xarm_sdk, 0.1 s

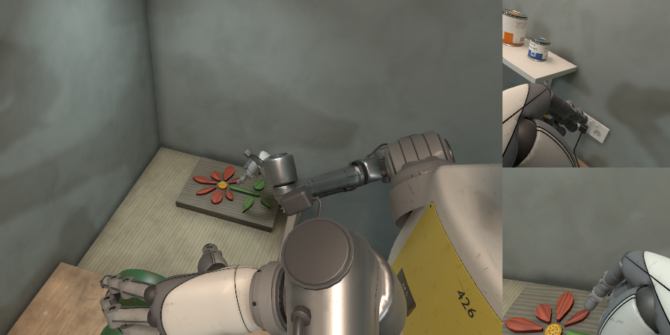R 314 -625 182, 52 -23 -82, -45 -89 -4, 35, tips 13 15 134, 16 86 135, 7 47 80, -11 43 71. L 511 -24 629, 34 -72 -60, -91 -42 0, 104, tips 9 10 133, 25 -112 135, 6 -113 135, -11 -113 131. Camera 475 233 1039, -15 -71 -69, -99 13 9
right.set_servo_cartesian([314.2, -625.1, 182.0, -177.3, -34.9, -28.4])
right.set_gripper_position(291)
right.move_thumb(12.7, 14.9, 134.1)
right.move_index(16.4, 85.7, 135.3)
right.move_middle(7.1, 47.4, 80.0)
right.move_ring(-10.7, 43.3, 70.9)
left.set_servo_cartesian([511.4, -24.0, 629.0, 179.5, -53.0, -64.6])
left.set_gripper_position(850)
left.move_thumb(8.8, 9.9, 133.1)
left.move_index(24.9, -112.5, 134.8)
left.move_middle(6.5, -112.5, 135.3)
left.move_ring(-11.4, -113.2, 131.3)

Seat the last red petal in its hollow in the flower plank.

right.set_servo_cartesian([274.3, -585.2, 180.6, -177.0, -34.4, -28.5])
right.move_thumb(12.4, 15.6, 134.0)
right.move_index(16.4, 85.9, 135.3)
right.move_middle(6.7, 47.1, 79.5)
right.move_ring(-10.6, 43.6, 70.7)
left.set_servo_cartesian([511.2, -24.0, 629.3, 179.6, -53.0, -64.6])
